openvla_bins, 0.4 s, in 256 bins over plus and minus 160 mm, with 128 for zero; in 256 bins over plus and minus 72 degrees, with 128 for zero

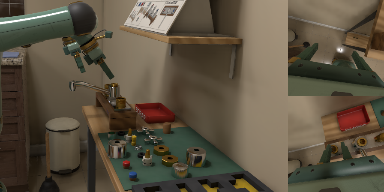R -133 -83 1258, 51 78 37, 27 26 -93, 31. L -290 -131 1492, 29 90 34, 29 25 -92, 110. Base. Camera 385, 4 -97 -25

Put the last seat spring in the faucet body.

149 136 62 127 148 133 72 128 128 128 128 128 128 255 128 128 128
